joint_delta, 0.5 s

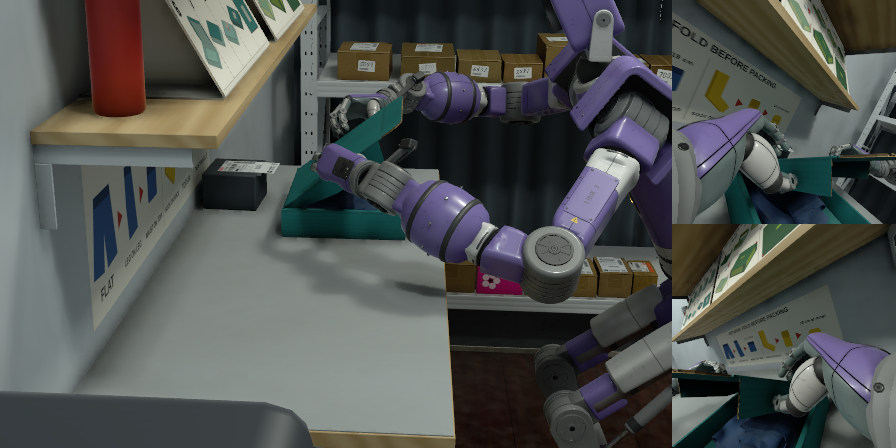R joints 74 64 -36 105 -59 30 -173, 573 -162 139, 7 88 -46, 93 11 34, 28, tips 13 26 124, 21 67 125, 4 71 125, -12 65 121. L joints 71 48 -29 102 112 -36 11, 575 92 142, -4 -94 -34, -92 17 -35, 36, tips 14 -21 125, 21 -72 126, 4 -72 126, -12 -73 121. Torso joints 277. Base. Camera 468 1906 655, 6 -94 -33, -100 -7 1

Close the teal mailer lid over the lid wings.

R550482508463460562577501t502500500i500502500m500499500r500505500 L557507482469499468561492t505492499i500500500m500500500r499504499 T499 B500500500
